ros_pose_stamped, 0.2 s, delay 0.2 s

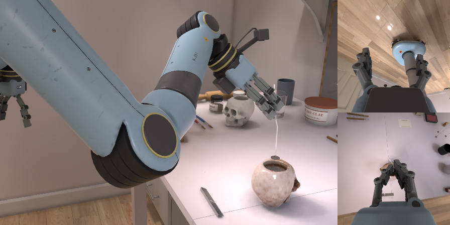R 492 -544 974, 35 -62 -70, -74 -64 19, 2. L 476 241 814, -13 0 -99, 0 -100 0, 104. Camera -248 -659 1222, 85 41 -33, 44 -90 0
right_pose: {position: {x: 0.4919, y: -0.5442, z: 0.9745}, orientation: {x: 0.854, y: -0.349, z: 0.305, w: 0.237}}
right_gripper: {position: 0.0019}
left_pose: {position: {x: 0.4757, y: 0.2410, z: 0.8138}, orientation: {x: -0.998, y: 0.000, z: 0.066, w: 0.002}}
left_gripper: {position: 0.1040}

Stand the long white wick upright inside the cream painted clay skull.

right_pose: {position: {x: 0.4919, y: -0.5433, z: 0.9462}, orientation: {x: 0.854, y: -0.350, z: 0.305, w: 0.237}}
right_gripper: {position: 0.0000}
left_pose: {position: {x: 0.4756, y: 0.2411, z: 0.8138}, orientation: {x: -0.998, y: 0.000, z: 0.066, w: 0.002}}
